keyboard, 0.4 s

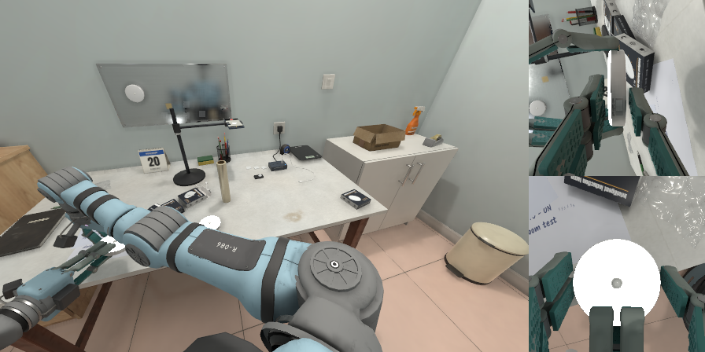R -437 435 339, -13 98 18, 98 15 -12, 81. L -443 438 297, 9 25 96, -18 96 -23, 23. Camera 535, 0 53 85, 100 0 0

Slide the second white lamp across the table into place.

R> x10 L> z26
